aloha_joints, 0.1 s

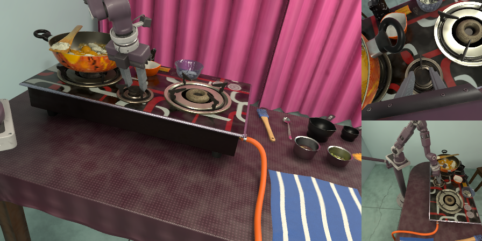R joints -26 35 -9 130 -64 -12 -131, 518 154 152, 30 22 -93, 59 -80 0, 39. Camera 193 -589 535, 48 71 -52, 86 -50 11
[-0.460, 0.605, -0.153, 2.264, -1.116, -0.213, -2.283, 0.36]

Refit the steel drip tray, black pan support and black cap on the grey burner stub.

[-0.460, 0.609, -0.156, 2.262, -1.118, -0.216, -2.284, 0.45]
